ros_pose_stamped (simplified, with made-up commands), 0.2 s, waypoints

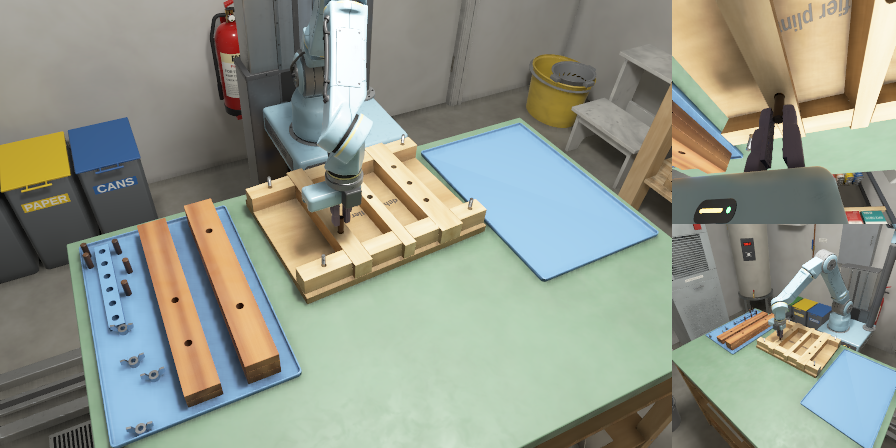R 537 -149 97, 1 0 -100, 0 100 0, 11. Base. Camera 1235 -483 821, -66 30 -69, 41 91 0
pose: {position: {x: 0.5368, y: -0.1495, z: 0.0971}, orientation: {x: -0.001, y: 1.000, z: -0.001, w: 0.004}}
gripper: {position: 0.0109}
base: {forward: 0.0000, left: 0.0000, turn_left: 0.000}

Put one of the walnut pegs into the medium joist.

pose: {position: {x: 0.5368, y: -0.1495, z: 0.0921}, orientation: {x: -0.001, y: 1.000, z: -0.001, w: 0.004}}
gripper: {position: 0.0085}
